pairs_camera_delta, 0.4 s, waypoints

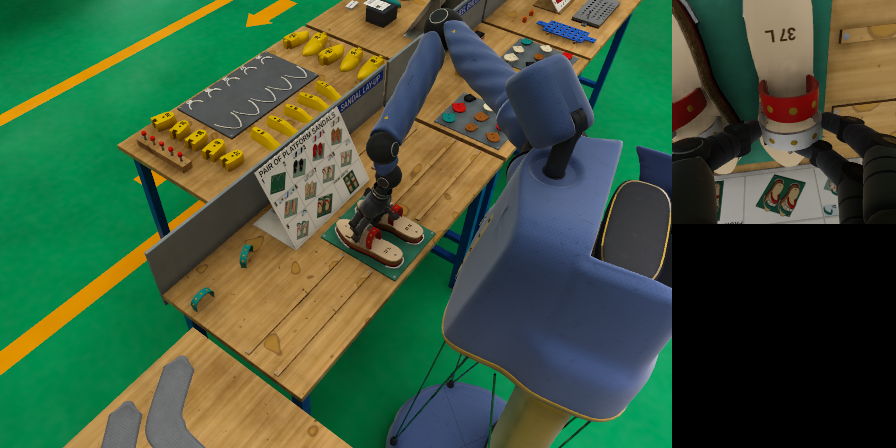R 95 11 1876, -21 57 80, -72 46 -52, 47, tips 0 -35 176, 15 49 179, -15 19 175. Base. Camera 1484, 0 -67 -74

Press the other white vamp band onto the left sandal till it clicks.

position x=+0 y=+3 z=+3 grip=-15 thumb thumb_x=+0 thumb_y=+31 thumb_z=-11 index index_x=+0 index_y=-47 index_z=-13 middle middle_x=+0 middle_y=-3 middle_z=-1 | base forward=+0 left=+0 turn_left=+0.0
